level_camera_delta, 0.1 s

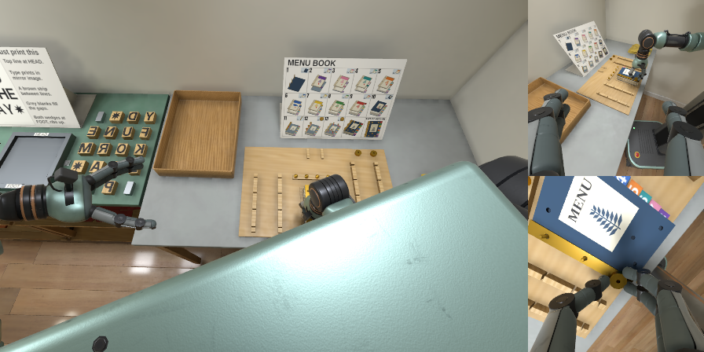R 148 741 207, 0 100 0, 55 0 -83, 17, tips 0 -17 145, 12 17 146, -12 18 146. L -256 461 190, 80 50 32, 37 0 -93, 126, tips 0 75 145, 12 -74 147, -12 -74 147. Base. Camera 816, 0 90 44, 100 0 0

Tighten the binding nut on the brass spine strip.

R499497499500471500505t500498500i500502500m500502500 L500500500t500500500 B500500500
